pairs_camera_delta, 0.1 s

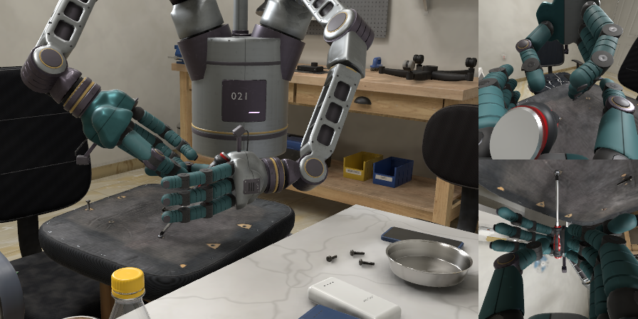R -137 18 1281, 77 59 26, -14 -24 96, 42, tips 0 -37 232, 37 34 234, 0 34 234, -37 34 234. L -167 53 1282, -96 6 -29, -29 -24 92, 202, tips 0 120 232, 37 -117 235, 0 -117 234, -37 -116 234. Camera 461, 1 -97 -25

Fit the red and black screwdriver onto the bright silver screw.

R: position x=+13 y=+11 z=+5 rotation rx=-0.1 ry=+0.1 rz=+0.2 grip=-1 thumb thumb_x=+0 thumb_y=+0 thumb_z=+0 index index_x=+0 index_y=+0 index_z=+0 middle middle_x=+0 middle_y=+0 middle_z=+0 ring ring_x=+0 ring_y=+0 ring_z=+0 | L: position x=+0 y=+0 z=+0 rotation rx=+0.0 ry=+0.0 rz=-0.1 thumb thumb_x=+0 thumb_y=+1 thumb_z=+0 index index_x=+0 index_y=+0 index_z=+0 middle middle_x=+0 middle_y=-1 middle_z=+1 ring ring_x=+0 ring_y=+0 ring_z=+0
